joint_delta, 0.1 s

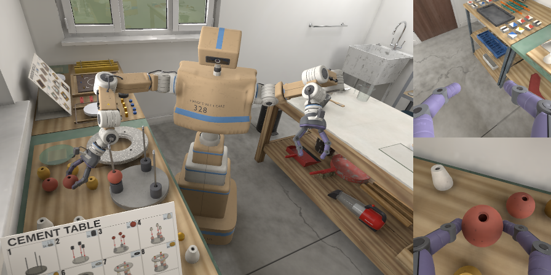R joints 111 49 -124 88 -60 -37 -104, 569 -525 861, 57 -50 -65, -66 -75 0, 49, tips 0 -33 145, 0 33 146. L joints 153 57 -116 110 -71 -1 -129, 511 375 1105, 77 -1 -64, -1 -100 0, 60, tips 0 38 146, 0 -38 146. Torso joints 381. Base. Camera 1224 22 1634, -81 -3 -59, -10 99 8

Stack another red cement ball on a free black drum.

R564506522504477548435486t500523493i500467489 L500500500500500500500501t500501500i500499500 B500500500
